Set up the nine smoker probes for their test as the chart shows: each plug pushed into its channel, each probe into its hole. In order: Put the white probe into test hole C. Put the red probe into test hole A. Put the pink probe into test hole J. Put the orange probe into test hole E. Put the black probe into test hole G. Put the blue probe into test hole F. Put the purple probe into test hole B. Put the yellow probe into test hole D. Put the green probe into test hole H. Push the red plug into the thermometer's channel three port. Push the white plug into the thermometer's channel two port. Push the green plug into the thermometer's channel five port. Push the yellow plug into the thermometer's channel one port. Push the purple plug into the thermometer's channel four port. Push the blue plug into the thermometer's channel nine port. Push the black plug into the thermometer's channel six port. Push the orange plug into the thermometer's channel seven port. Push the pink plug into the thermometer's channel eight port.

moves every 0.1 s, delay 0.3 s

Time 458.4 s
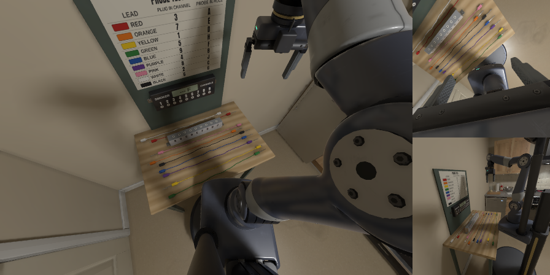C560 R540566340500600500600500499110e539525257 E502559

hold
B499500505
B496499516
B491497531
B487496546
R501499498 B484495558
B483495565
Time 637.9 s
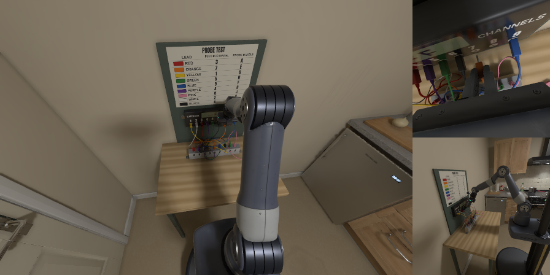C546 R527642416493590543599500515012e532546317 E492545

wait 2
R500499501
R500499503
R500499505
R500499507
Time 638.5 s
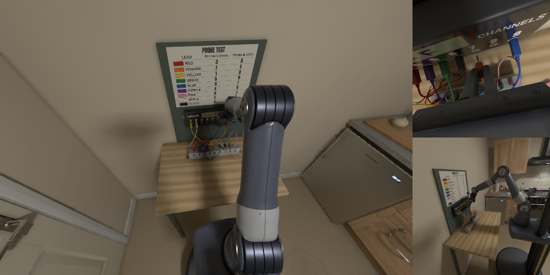C546 R527642416493590543599500515012e532546317 E492545

R499499508
R499499508502500501500
R499499509
R499499509
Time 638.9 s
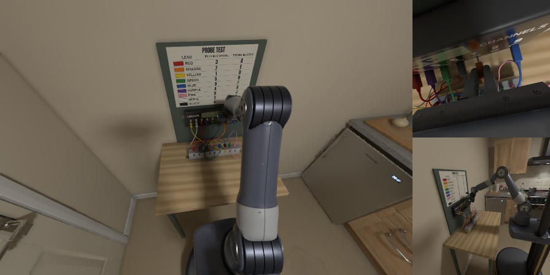C546 R526642419493590543599500515012e532547319 E492545

R499499509
R499499510502500500500
R500499507504500500500
R500499506505500500500
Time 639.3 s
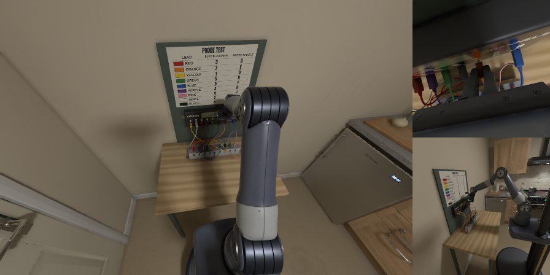C546 R526642421493590543599501515012e532548321 E492545

R500499502503500500500
R501499499500500500500
R501499498
hold
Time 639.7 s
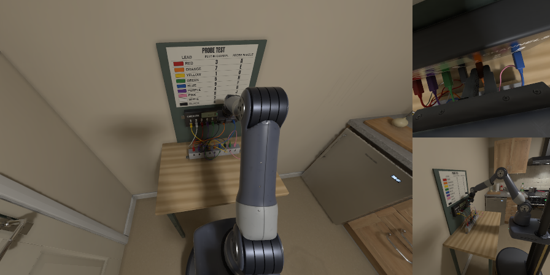C546 R526642422493589545599501515012e532548322 E492545

hold
R501499499500500500510
R501499499500500500506
hold
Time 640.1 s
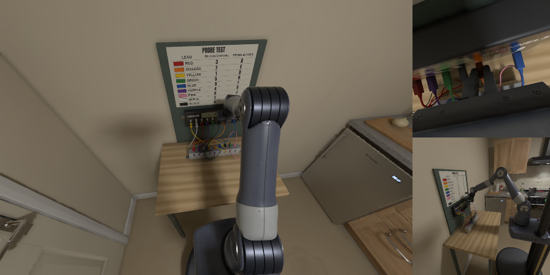C546 R526642421493589545599501515012e532548320 E492545

hold
R501492496500501500500
R503479491499502500500
R513474483499508500500
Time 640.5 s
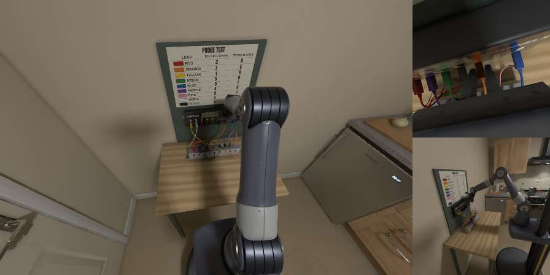C546 R526642421493589545599500515018e532548321 E492545

R530479474498517500500
R542490468497523500510
R547502467497526499500
R549513469498528499500
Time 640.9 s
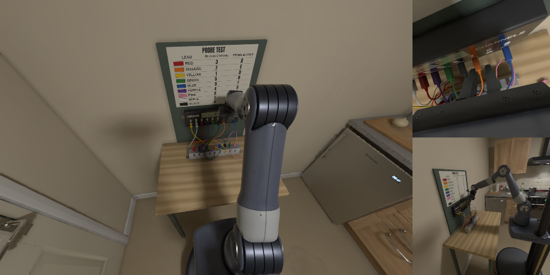C546 R530634416497590544600501506018e533544315 E492545

R549521472499529500500
R548527475499529500500
R546532479499529500500
R543538484500529499500
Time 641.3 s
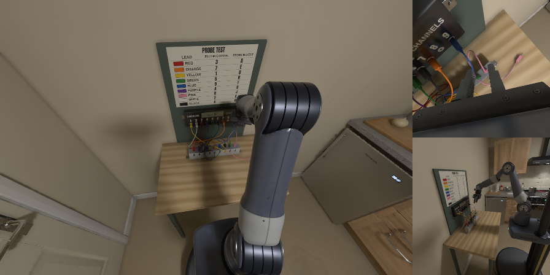C546 R551636403514591539594500467028e536540307 E492545

R538543489501528499500
R532548493501526499500
R527552497501522499500
R520551499501517498500
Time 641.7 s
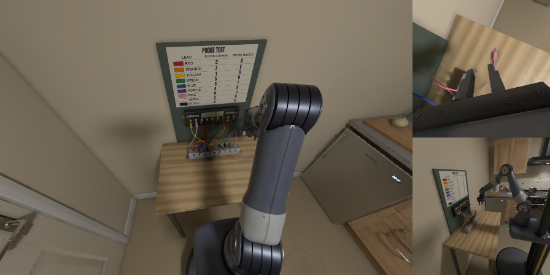C546 R570651395529591529572500430028e541543312 E492545

R511546500501511499500
R504532500501505499500
R502515500
R500502500501500500500
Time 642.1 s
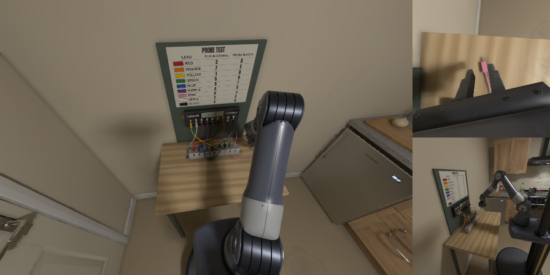C546 R580673394537591520548499412028e546554326 E492545

hold
hold
hold
R501511498500501500500
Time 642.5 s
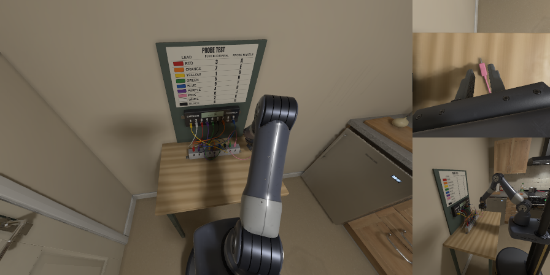C546 R581680394538590520545500411028e547559331 E492545

R501522498500502500500
R501524499
R500518500
R500511499
R500505498500500500472
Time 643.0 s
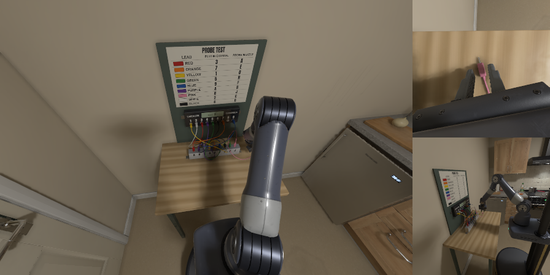C546 R581684394538590519544500410028e548562334 E492545

hold
R500500499
hold
hold
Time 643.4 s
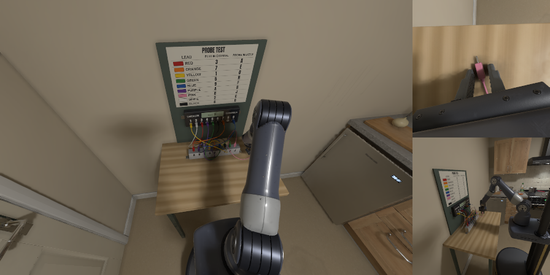C546 R581690394539590519544500410026e549566337 E492545

hold
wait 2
R500484499500499500500
R499467499499496500500
R495453499499490501500
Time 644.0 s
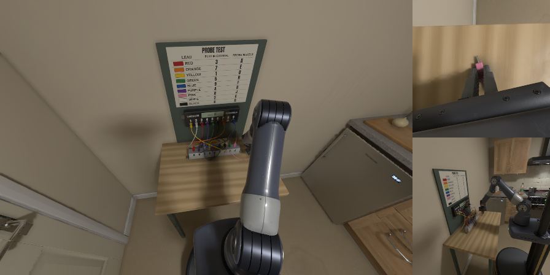C546 R581690394539590519544500410012e549566337 E492545

R491446499498484501500
R484444499498479501500
R477447499498476501500
R469451501499473501500
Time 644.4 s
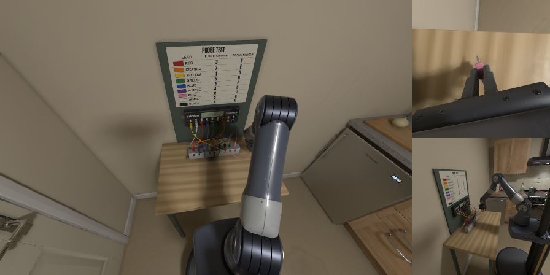C546 R580678394537591521551499414012e547558330 E492545

R463455503499471501500
R458460505499470500500
R454466509500469500500
R451474515501467501500
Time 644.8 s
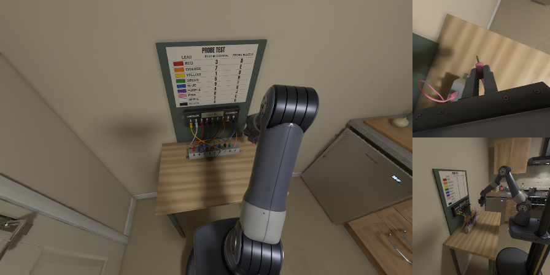C546 R570655394527591531577499437012e543544314 E492545

R452483522501467501500
R458495532502470501500
R466505539503476501500
R479510537502485501500
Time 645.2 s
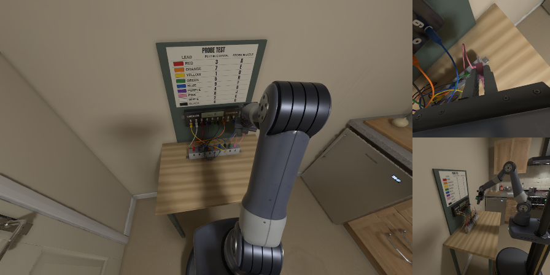C546 R551640399510591539598499478012e538539305 E492545

R490510529
R497506515501498501500
R499502504
hold
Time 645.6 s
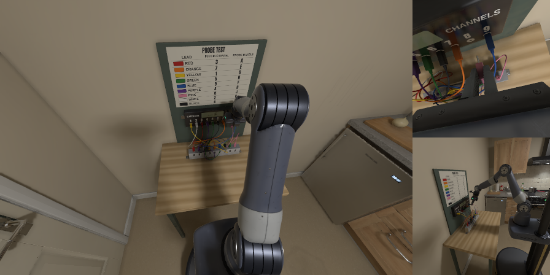C546 R536640413494590542599500513012e536544314 E492545

R501500499
hold
hold
R500500501
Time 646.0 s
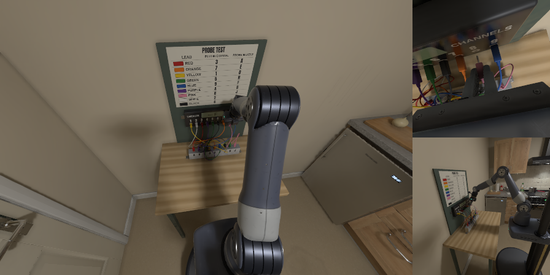C546 R535642417493590543599501515012e536546318 E492545

R500500503
R500500505
R499499507
R499499509
R499499508
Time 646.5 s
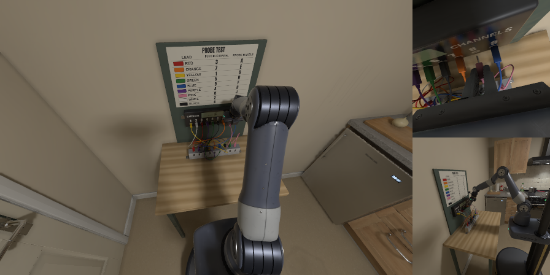C546 R535642418493590543599501515012e536547319 E492545

R500500510
R500500509
R500500509
R499500510501501500500
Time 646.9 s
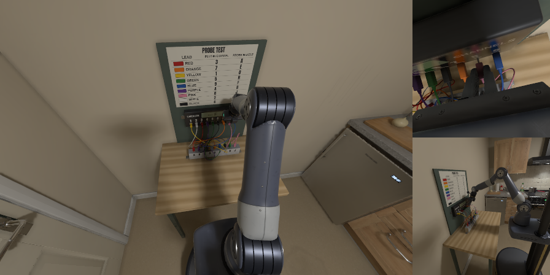C546 R535642422493590543599501515012e536549321 E492545

hold
R500500505
R501500502
R501500499
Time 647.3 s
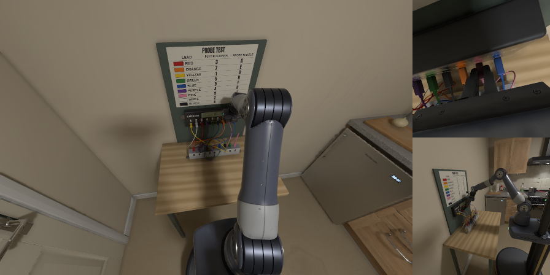C546 R534642424493591542599501515012e536550324 E492545

R501500498
hold
hold
R501500498500500500510
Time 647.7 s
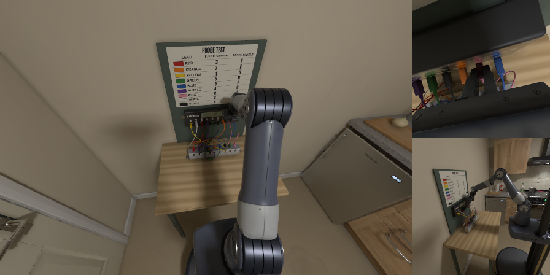C546 R534642423493590543599501515012e536550323 E492545

R501500498500500500506
R501499499
hold
R500491496
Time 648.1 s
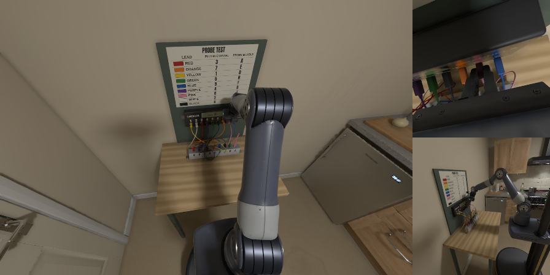C546 R534642423493590543599501515016e536549322 E492545

R500478489499500500500
R497470475497500499500
R493471458494500499500
R489474446491500499540
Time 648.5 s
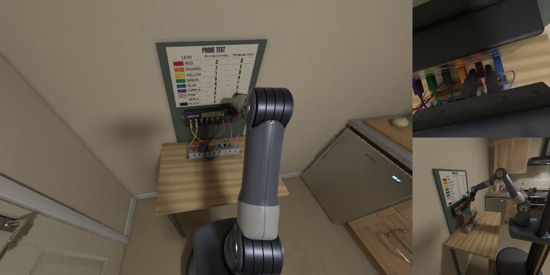C546 R535641422493590543599501515018e536549321 E492545

R487476441490500499540
R487477445491500499540
R490478453494500499540
R493483467497500499540
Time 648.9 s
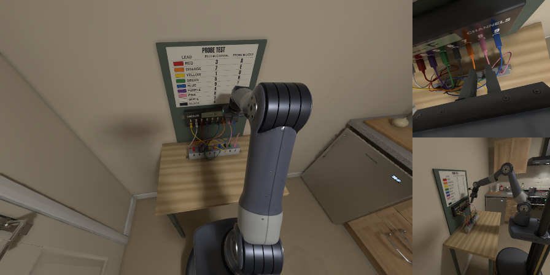C546 R532629407494593535599501515023e534540308 E492545

R497492485498500500540
R500498497499500500540
R501501500499500500540
R500500499500500500533
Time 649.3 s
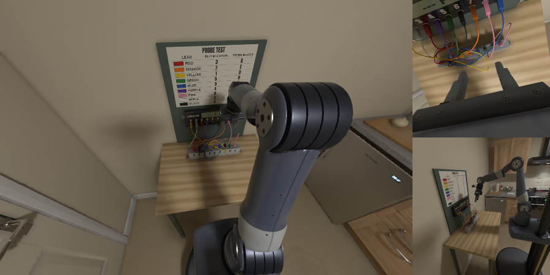C546 R528620388496596528599500515054e533533291 E492545

hold
hold
hold
hold
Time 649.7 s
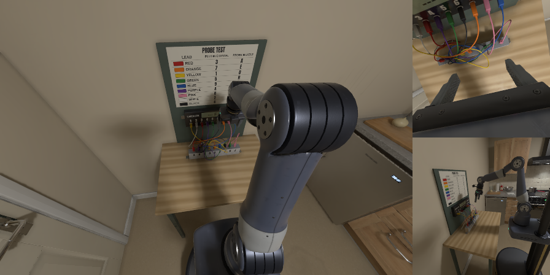C546 R527619386496596527599500514095e533533291 E492545

hold
hold
hold
hold
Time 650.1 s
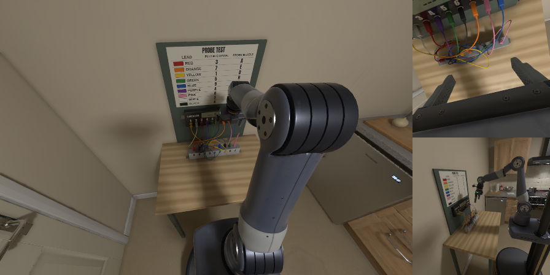C546 R527619386496596527599500515110e533533291 E492545

hold
hold
hold
hold
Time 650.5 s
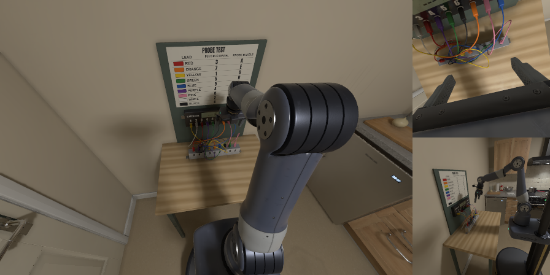C546 R527619386496596527599500515110e533533291 E492545

hold
hold
hold
hold
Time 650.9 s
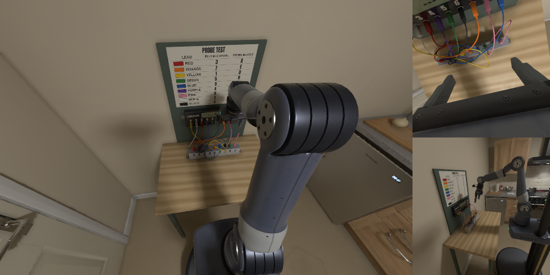C546 R527619386496596527599500515110e533533291 E492545

done
